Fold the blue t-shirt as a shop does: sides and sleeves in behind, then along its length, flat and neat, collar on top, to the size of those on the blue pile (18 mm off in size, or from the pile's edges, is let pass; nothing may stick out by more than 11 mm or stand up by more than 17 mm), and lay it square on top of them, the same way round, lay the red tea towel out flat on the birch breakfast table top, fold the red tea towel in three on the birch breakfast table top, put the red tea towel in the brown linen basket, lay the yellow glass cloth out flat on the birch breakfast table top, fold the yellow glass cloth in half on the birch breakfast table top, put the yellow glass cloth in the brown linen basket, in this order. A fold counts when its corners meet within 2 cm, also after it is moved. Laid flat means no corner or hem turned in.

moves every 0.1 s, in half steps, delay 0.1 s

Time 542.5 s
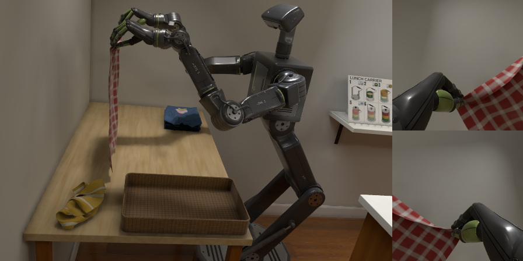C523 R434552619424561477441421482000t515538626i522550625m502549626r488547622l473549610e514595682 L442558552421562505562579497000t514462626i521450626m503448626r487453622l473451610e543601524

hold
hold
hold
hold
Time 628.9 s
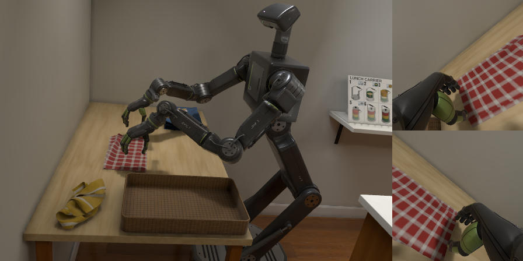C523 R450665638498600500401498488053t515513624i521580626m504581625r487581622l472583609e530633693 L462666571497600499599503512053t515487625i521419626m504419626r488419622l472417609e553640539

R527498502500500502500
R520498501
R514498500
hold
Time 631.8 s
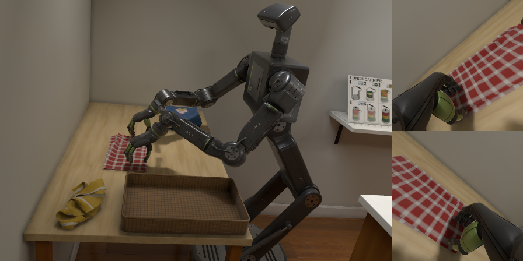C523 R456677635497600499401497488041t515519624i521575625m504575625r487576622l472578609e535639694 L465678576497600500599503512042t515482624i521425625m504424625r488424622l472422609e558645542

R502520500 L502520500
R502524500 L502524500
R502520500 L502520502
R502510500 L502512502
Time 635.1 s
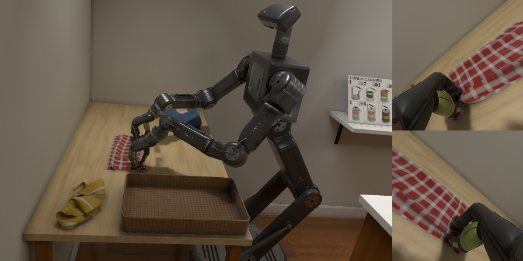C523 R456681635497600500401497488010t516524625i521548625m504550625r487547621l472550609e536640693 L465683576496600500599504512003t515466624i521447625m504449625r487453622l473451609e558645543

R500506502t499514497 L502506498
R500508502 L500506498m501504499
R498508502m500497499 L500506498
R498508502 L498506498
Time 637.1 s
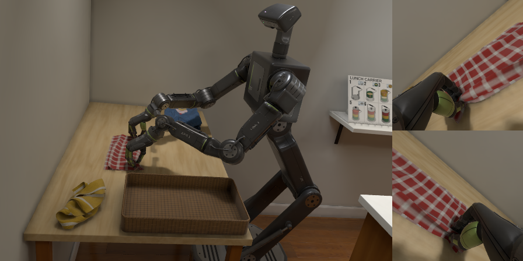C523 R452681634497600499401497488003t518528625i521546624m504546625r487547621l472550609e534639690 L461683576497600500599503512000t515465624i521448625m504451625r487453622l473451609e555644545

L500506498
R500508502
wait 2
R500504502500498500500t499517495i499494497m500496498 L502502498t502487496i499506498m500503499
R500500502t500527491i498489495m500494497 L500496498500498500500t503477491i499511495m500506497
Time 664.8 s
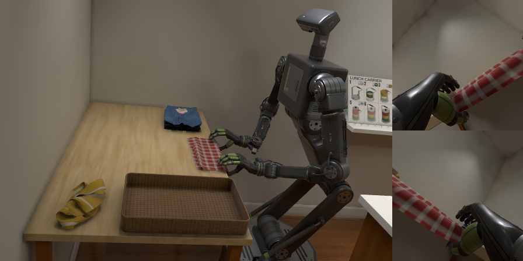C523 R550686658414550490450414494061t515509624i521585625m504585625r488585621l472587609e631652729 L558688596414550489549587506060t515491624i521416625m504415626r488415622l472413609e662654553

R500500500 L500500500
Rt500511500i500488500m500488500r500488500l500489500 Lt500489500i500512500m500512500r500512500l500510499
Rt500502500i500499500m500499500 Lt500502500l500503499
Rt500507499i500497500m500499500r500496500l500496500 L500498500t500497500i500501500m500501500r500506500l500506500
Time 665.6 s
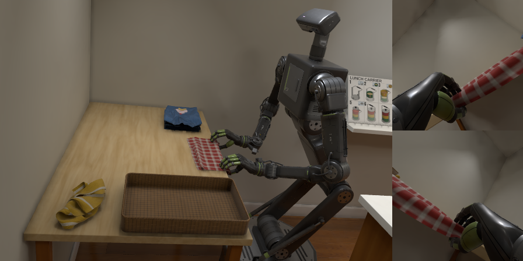C523 R551687658414551490450414494034t515522624i521570625m505572625r488568621l472571609e631652729 L559688596414550490550586506030t515478624i521434624m504432624r488433622l473431609e662654553

Ri500497499m500497499r500497500l500497500 Lt502482495i500508498m500505499r500504500l500504500
Rt500506499i500497499m500497499r500497500l500497500 Lt501486496i500507499r500504500l500504500
R498500500t500506499l500497500 L493500497t501490498i500505500m500502501r500504500l500503500
R500502500r500498500 L495500497t501493499i500503500
R500502500i500499500 L498502498t500495499i500502500r500504499l500502500
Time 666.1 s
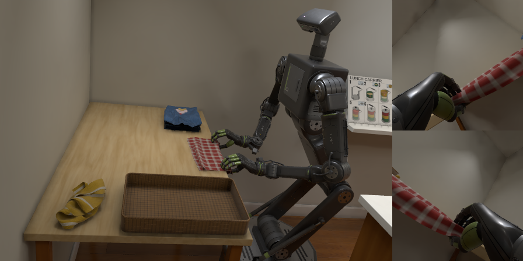C523 R551687658414550490450414494027t515525624i521566624m505568624r488565622l472567609e631652729 L559688596414550490550587506022t515473623i521436625m504435624r488436622l472436609e662654553

R500502500m500499500 L498504498t500496500r500504499l500502500
R502502500t500504499i500499500 L500506498t500497500i500501500r500504499
R502502500t500502500r500498500l500499500 L502506498t500498500m500501500
R502502500t500500501 Lr500505499l500501500
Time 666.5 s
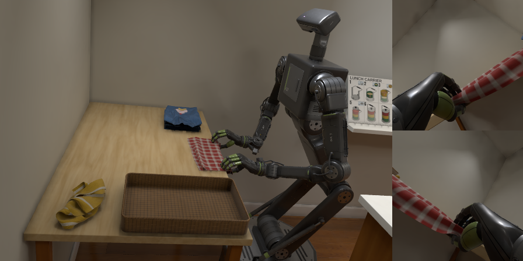C523 R551687658414550490450414494023t515529623i521565624m505567624r488564622l472565609e631652729 L560688596414549490549587506023t515473624i521436625m504435625r487437622l472438609e662654553

R502502500t500498501i500500501 L500506498t500499500r500503499
R502502500m499500501l500499500 L502506498
Rm499499501r500496499l500498500 Li500501500
Ri500499500
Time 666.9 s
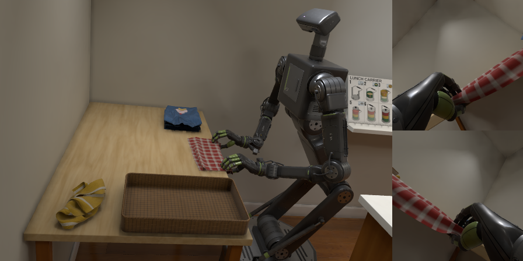C523 R552687658414550490450413494024t515528624i521566626m504567625r487565622l472564609e632652729 L560688596414549489549587506023t515473624i521436625m504435625r487437623l472439609e662654553

Ll500501500
Rm500499500 Lm500502500
Rr500496499 L500506498
hold
R500500500l500499500 L502504500i500502500
R502498500 L504502499
R504498499i500499500 L506500499
R504494499 L508496499r501502499
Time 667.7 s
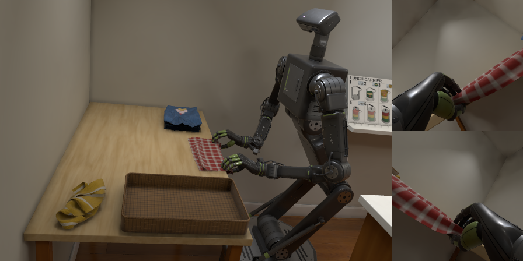C523 R552687658414550490450414494023t515528624i521566626m504566625r487563622l472562609e632652729 L560688596414549489549587506022t515473624i521436626m504435626r487437622l472440609e663654553

R504490501 L508494501m500502499l500501500
R502488502i500499500m500499500r501497500 L506490501i500501500
R502488500 L504486499i500501500
R500486498r500499500 L502486500m500501500
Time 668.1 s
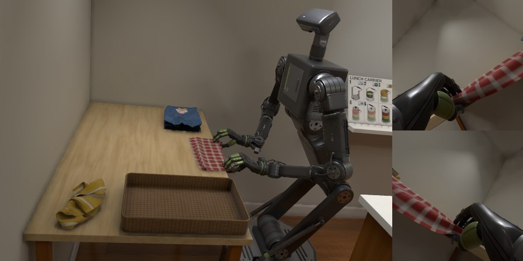C523 R553685658414550490450414494023t515528624i521565626m504565625r487560621l472562609e633651730 L562686596414550489549587506021t515472624i521437626m504437625r488439621l472441609e664653552

R498486498 L502486500t500503500i500494499m500494500r500492500l500490500
R498488500 L500488500m500493500r500491500
R498490500t500501500 L496490501t500503500i500494500
R496492499l501499500 L496494499l500494500
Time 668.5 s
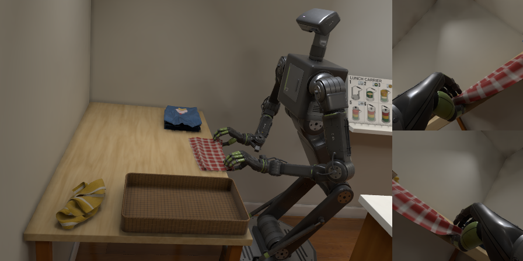C523 R553683658414550490450414494022t515528624i521564626m504565625r487559622l472562609e633651731 L562684596414550489549587506026t515474624i521434625m504433625r488433621l472434609e665652551

R496494499t500497500i500505500m500505500r500509500l500508500 L496494499
R496496501l500510500
Rr500509500l501508500 L498498500
Rl500505500
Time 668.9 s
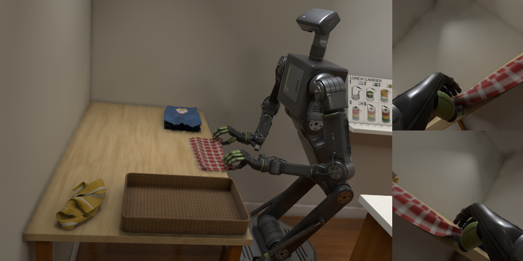C523 R553682658414550490450414494027t515526624i521568626m504568625r487566622l472567610e633651731 L562683596414550489550587506030t515476624i521431625m504430625r488430621l472428609e665652551

hold
hold
R498496498 L496496501
R496492499 L492492499
R494490499 L490490497
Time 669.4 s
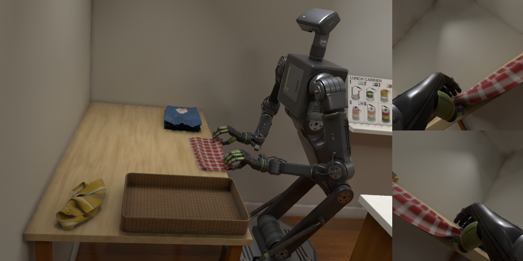C523 R553681658414550490450414494030t515525624i521569626m504570625r487570622l472572610e633650731 L561682596414550489550587506030t515476624i521431625m504430625r488430621l472428609e665652551

R496490501 L492490499
R498494500
hold
hold
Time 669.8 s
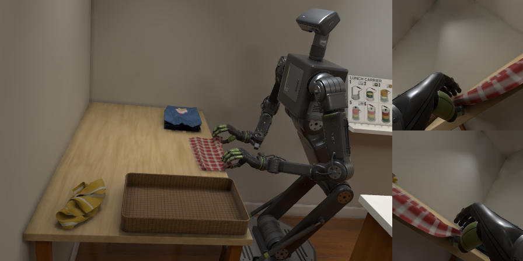C523 R552680658414550490450414494030t515525624i521569626m504570625r487570622l472572610e632650731 L560681596414550489549587506030t515476624i521431625m504430625r488430621l472428609e665653551

hold
Rt500505500i500494500m500495500r500495500l500495500 Lt500495500i500505500m500504500r500505500l500505500
hold
Ri500494500m500495500r500495500l500495500 Lt500495500i500505500m500504500l500505500
Rt500504500i500494500m500495500r500495500l501494500 Lt500496500i500505500m500504500r500505500l500505500
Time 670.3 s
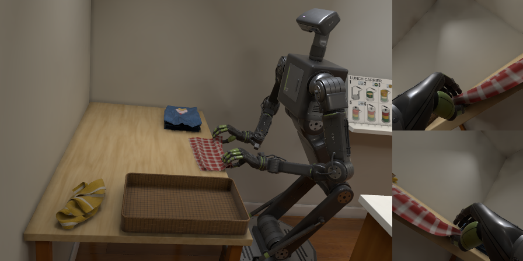C523 R552680658414550490450414494023t515528624i521565626m504566625r487566622l472569610e632650731 L560681596414550489549587506024t515473624i521434626m504433625r488433622l472432609e665653551

Rt500503500i500494500m500495500r500495500l501494500 L500500498t500496500i500505500m500504500r500505500l500505500
Rt500503500i500494500m500495500r500495500l500494500 Lt500495500i500506500m500504500l500505500
Rt500503500i500494500m500495500r500495500l500494500 Lt500494500i500506500m500504501r500505500l501505500
Rt500504500i500494500m500495500r500495500l500494500 Lt500494500i500506500m500504501r500505500l501505500
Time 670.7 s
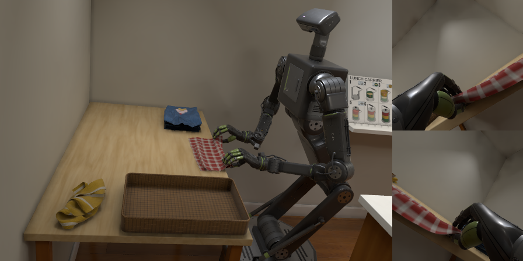C523 R552680658414550490450414494012t515532624i521558626m504560625r487560622l472561610e632650731 L560681596414550490550587506016t515470625i521441626m504438625r488439621l472438609e665652551

Rt500504500i500493500m500495500r500495500l500494500 Lt500493499i500506500m500505500r500505500l500505500
Rt500504500i500493499m500494500r500495500l500494500 Lt500491499i500506500m500506500r500505500l500505500
Rt500504500i500493498m500494500r500495500l500494499 Lt499490499i500506499m500506499r500505500l500505500
Rt500505500m500494499r500495500l500494499 Li500507498m500506500r500505500l500505500
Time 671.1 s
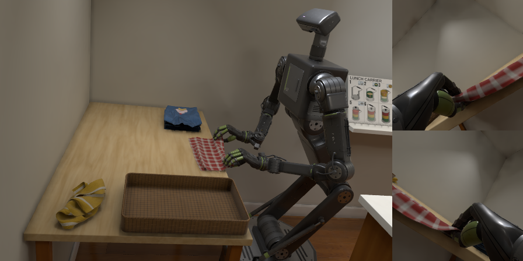C523 R552680658414550490450414494003t515535624i521551626m504554626r487554622l472554610e632650731 L561681596414550490550587506009t515469626i521447626m504444626r488445622l472444609e665652551

Rt500506500m500494500r500494500 Lt500494498m500506499r500505500l500505500
Rt500509497i499495498m501497498 Li500502499m500505500r500505500l500505500
Rt502522492i498488495m501494497 Lt500491498m500501500r500504500
Rt503533485i497481491m501490494 Lt501482496i499505498m500501499
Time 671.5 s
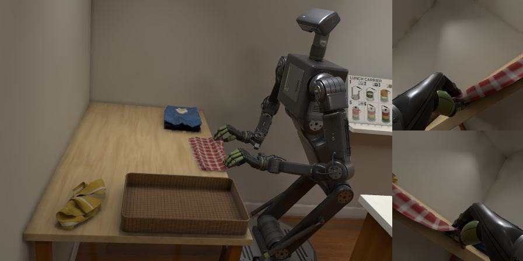C523 R552680658414550490450414494000t515535625i521551626m504550626r487548622l472549609e632650731 L560681596414550490550587506004t515469626i522449625m504450626r488451622l472450609e665652551

Rt504535484i498480491 Lt501481495i499506498
R500502500 L496500499t501484496i499505499
L496500499
R500502500 L496500499
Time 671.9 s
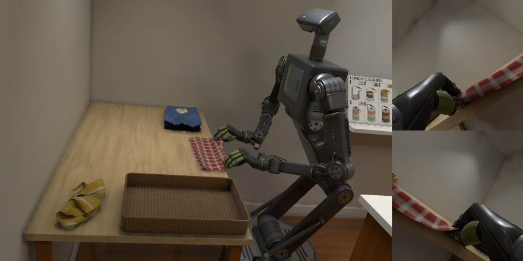C523 R552680658414550490450414494000t515535625i521550625m502549625r487547622l472549609e632650731 L561681596414550490550586506003t515466626i521448626m504449625r488452622l472451609e665652551

R500502500 L498502498
R502504500 L498504498
R502504500 L498504500t501485496i499508497
R502502500 L500502500t501484495
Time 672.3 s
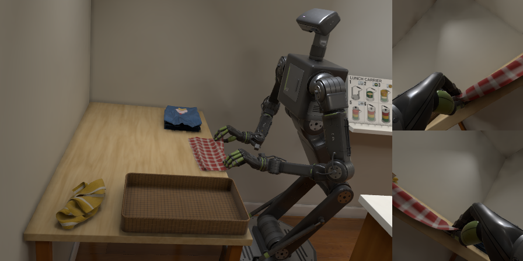C523 R553681658414550490450414494000t515535625i520550625m502549625r487547622l472549609e633650731 L561682596414550489550587506003t514465626i521447626m504448626r488452622l472452609e665652551

R502502500 L500504500t502483495i499509497m501503498
R502504500 L502504500t502482494m501504498
L502502500t502481494i499510496
R500502500 L502502500t502480494i499512496m500505498
